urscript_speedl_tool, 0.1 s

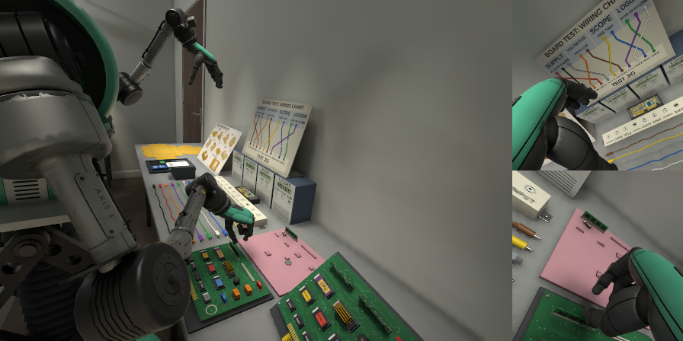R -12 421 608, 9 100 2, 92 -9 39, 7, tips 15 32 125, 15 65 125, 6 43 69, -10 41 61, -21 39 55. L -191 -21 930, 0 100 0, -82 0 -57, 96, tips 15 12 123, 21 -106 124, 4 -106 125, -13 -107 122, -28 -104 102. Base. Camera 478, 3 31 95, 100 -9 0

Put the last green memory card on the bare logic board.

speedl(in_tool([0.033, 0.218, -0.012, 0.07, -0.04, -0.09]), a=5) # right
rq_move(240) # right
set_thumb([0.000, 0.000, 0.000]) # right
set_index([0.000, 0.000, 0.000]) # right
set_middle([0.000, -0.003, 0.014]) # right
set_ring([0.001, -0.021, 0.028]) # right
set_little([-0.004, -0.001, 0.013]) # right
speedl(in_tool([0.000, 0.000, 0.000, 0.00, 0.00, 0.00]), a=5) # left
rq_move(0) # left
set_thumb([0.000, 0.000, 0.000]) # left
set_index([0.000, 0.000, 0.000]) # left
set_middle([0.000, 0.000, 0.000]) # left
set_ring([0.000, 0.000, 0.000]) # left
set_little([0.000, 0.000, 0.000]) # left
set_base([0.000, 0.000, 0.00])
